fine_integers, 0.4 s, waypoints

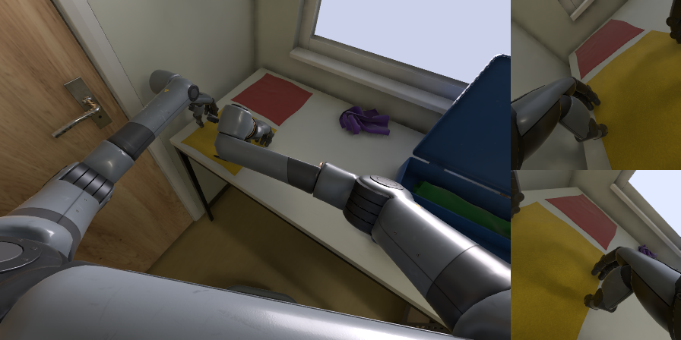R 598 100 828, -1 1 -100, 89 -45 -2, 41, tips 17 18 124, 26 75 125, 6 76 124, -15 75 121. L 690 296 825, -3 3 -100, -91 42 4, 41, tips 17 -18 124, 26 -75 125, 6 -75 125, -15 -76 121. Base. Head 10 56. Camera 120 12 1396, 55 10 -83, 17 -99 0
59757,9965,82756,-26563,-16417,91,4115,1686,1788,12357,2612,7533,12469,560,7574,12447,-1513,7548,12115,68998,29551,82548,16829,-26375,-616,4052,1697,-1829,12356,2611,-7521,12477,560,-7541,12484,-1517,-7584,12111,0,0,0,1730,9781

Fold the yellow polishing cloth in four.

59802,9984,82076,-26486,-16533,62,4090,1700,1841,12350,2605,7501,12466,560,7601,12443,-1522,7534,12111,69072,29490,81968,16855,-26371,-608,4037,1706,-1817,12357,2607,-7527,12474,560,-7547,12480,-1521,-7620,12106,-1,0,-3,1724,9783
